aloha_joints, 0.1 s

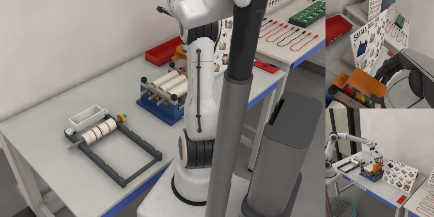R joints 54 15 94 -52 61 52, 362 -557 1029, 0 2 -100, -25 -97 -2, 35, tips 21 38 176, 34 95 178, 9 95 178, -14 61 79, -31 60 72. Torso joints 470. Base. Camera -194 654 1762, 40 -67 -63, -86 -51 0
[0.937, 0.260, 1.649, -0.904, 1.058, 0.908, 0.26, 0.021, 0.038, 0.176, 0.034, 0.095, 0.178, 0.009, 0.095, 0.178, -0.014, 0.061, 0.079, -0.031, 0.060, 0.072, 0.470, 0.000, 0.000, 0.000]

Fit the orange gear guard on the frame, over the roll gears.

[0.945, 0.292, 1.670, -0.922, 0.990, 0.976, 0.15, 0.023, 0.067, 0.168, 0.032, 0.082, 0.174, 0.008, 0.079, 0.172, -0.015, 0.060, 0.080, -0.030, 0.059, 0.072, 0.470, 0.000, 0.000, 0.000]
